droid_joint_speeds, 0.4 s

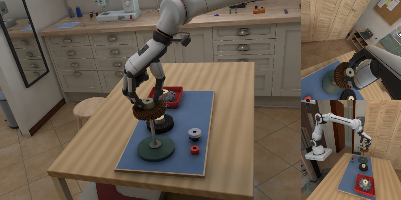R joints 10 24 78 10 56 -58, 759 -33 1087, 0 -1 -100, 93 37 -1, 31, tips 21 41 176, 33 93 178, 8 94 178, -14 61 79, -31 60 72. Torso joints 503. Camera 558 783 1558, 20 -85 -49, -98 -15 -14

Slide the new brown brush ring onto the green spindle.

[0.00, 0.06, 0.20, 0.20, -0.28, -0.08, 0.88, 0.000, 0.000, 0.000, 0.000, 0.000, 0.000, 0.000, 0.000, 0.000, 0.000, 0.000, 0.000, 0.000, 0.000, 0.000, 0.000]
